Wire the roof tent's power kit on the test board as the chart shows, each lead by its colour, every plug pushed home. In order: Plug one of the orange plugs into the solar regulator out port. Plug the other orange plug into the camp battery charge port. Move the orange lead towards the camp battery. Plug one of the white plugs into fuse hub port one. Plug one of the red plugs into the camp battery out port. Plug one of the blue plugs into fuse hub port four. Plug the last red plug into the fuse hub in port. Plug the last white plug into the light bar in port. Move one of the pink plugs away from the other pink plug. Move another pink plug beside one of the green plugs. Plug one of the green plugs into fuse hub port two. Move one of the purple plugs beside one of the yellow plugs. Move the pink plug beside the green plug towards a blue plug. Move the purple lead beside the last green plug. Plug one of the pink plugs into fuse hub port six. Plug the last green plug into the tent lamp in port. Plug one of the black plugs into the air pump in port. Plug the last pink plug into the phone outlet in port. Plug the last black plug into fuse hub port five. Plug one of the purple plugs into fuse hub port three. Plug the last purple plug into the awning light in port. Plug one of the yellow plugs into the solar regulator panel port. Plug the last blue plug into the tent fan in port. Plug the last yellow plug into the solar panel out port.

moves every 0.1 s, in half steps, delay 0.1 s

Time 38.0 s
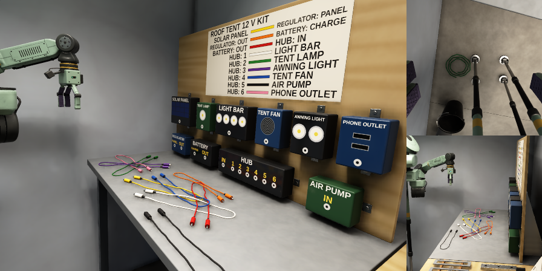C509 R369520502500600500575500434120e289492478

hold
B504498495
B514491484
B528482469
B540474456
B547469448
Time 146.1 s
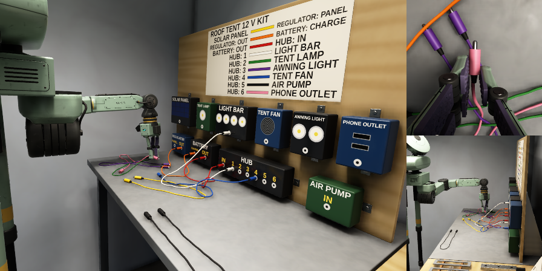C509 R447573535512599494461499408011e369518484

R497498545502436499500e509488503
R492498544500434500500e509492503
R489500541501436502500e506490500
R485500540501434502500e507492502
R482500539500434500500e504490501
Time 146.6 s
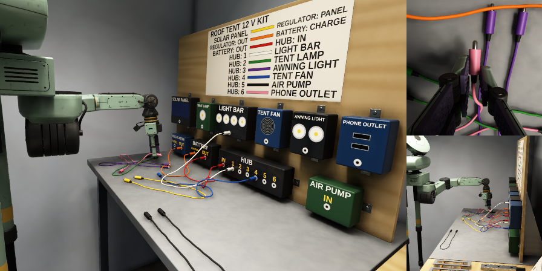C509 R446572547512599502519500402011e371516485

R480500537500434500500
R479498533500436500500
R476500532500434500500
R472500531502434499500e502488499
R469502530501434502500e503482497
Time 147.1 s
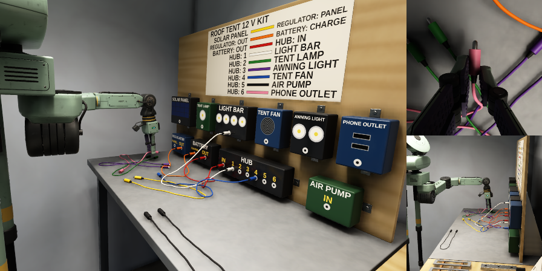C509 R440572556510599508570499429011e372514485

R467500529501434502500
R464500525500434500500
R459502523500434500500
R455502518500436500500e492492494
R455504511501438502500e489490491
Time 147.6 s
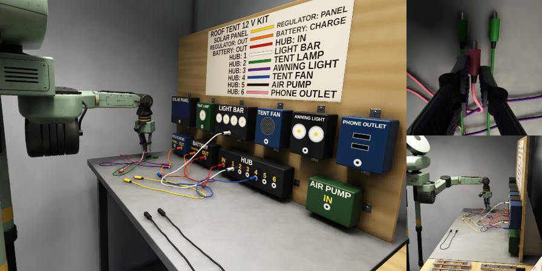C509 R432573562504599511597499475011e372512485

R457514502501440502500e487492491
R466526498500448500500e485500492
R478538496500462500500
R491540498500480500500
R498534499500492500500
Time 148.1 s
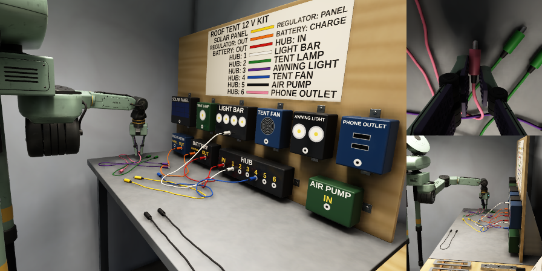C509 R422578563498599512597500522011e370512483

R500524500
hold
R500504500500500500512
hold
hold
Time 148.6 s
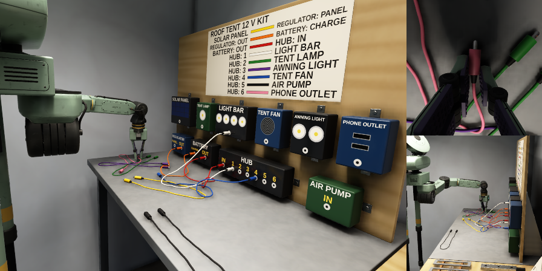C509 R422582563497599512597500526014e369514484

hold
hold
hold
hold
R500500500500502500500
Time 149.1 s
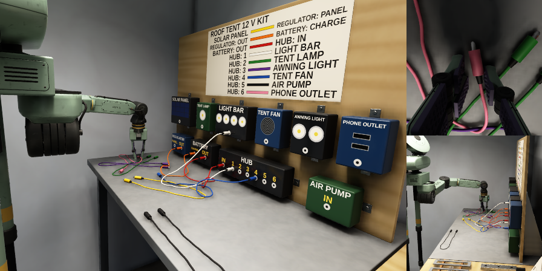C509 R422583563497599512597500526022e369514484

R500490500500508500500
R502476501500516500530
R516458504500530500500
R533450505500544500500e518480505
R552458507500554500500e533484513
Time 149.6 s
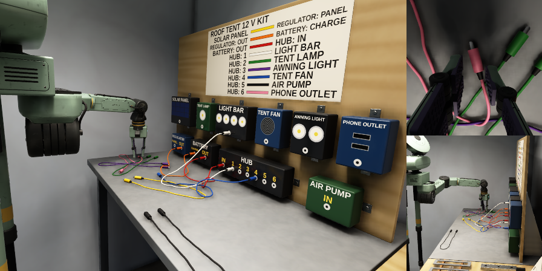C509 R423578563499599512599500515029e370513484

R561472509500556500500e538496516
R565482510500550500500e543504518
R557490510500538500500e543504518
R544494508500522500500
R529496506502510499500
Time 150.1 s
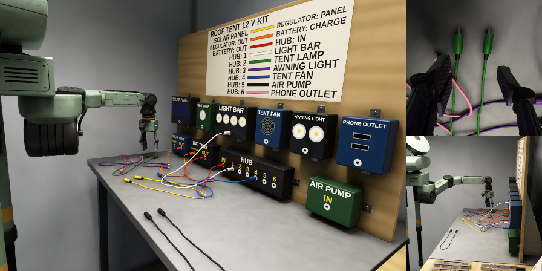C509 R439571565504599511595500469053e381512488

R513498502502502499500
R504500501
hold
hold
hold
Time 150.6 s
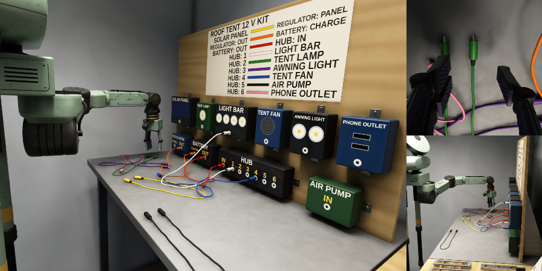C509 R441570566504599511595500467053e382512489

R501510502500500500470
R499524504500502500500
R499538504500504500500
R499544504500506500500
R501542502
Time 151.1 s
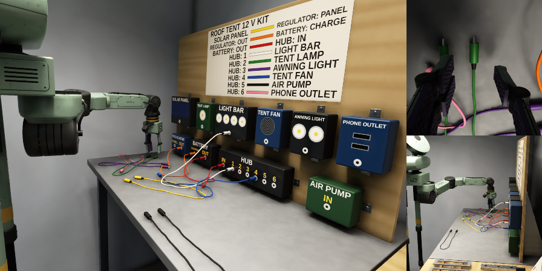C509 R441576567504599511594500466038e382516489

R501536502
R500524500
R500514500500500500476e502498501
R500506500e502498501
Re500502500
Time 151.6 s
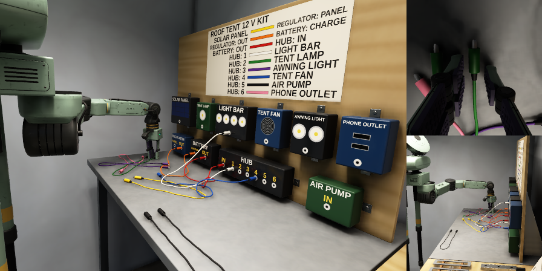C509 R441582567504599511593500464022e382518490

R502504499
hold
hold
hold
hold
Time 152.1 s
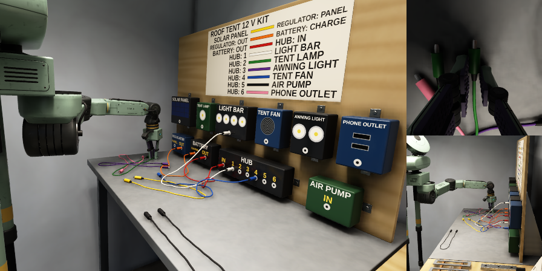C509 R441583567504599511593500464011e382518490

hold
hold
R501484496
R497462488
R490424474500502500500e474456483
R484400459500504500500e466440477
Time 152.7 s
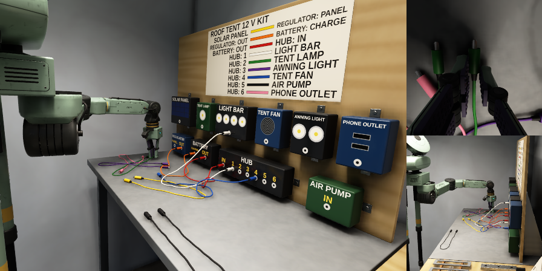C509 R441579566504599511593500464011e381517489

R479388444500506500500e455434468
R475390430498508501500e448438459
R472394419498508501500e444440452
R470400413498508501500e445446450
R469400409498510501500e445468454
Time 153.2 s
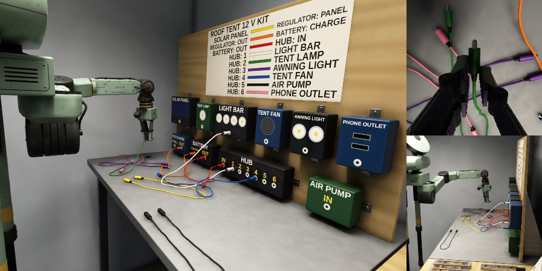C509 R435550549505599512591500459011e366498477

R469404409496510499500e450480459
R466404408496510499500e453474454
R466404406496510501500e458480456
R466406408498512501500e464492465
R466406408498512501500e469492465
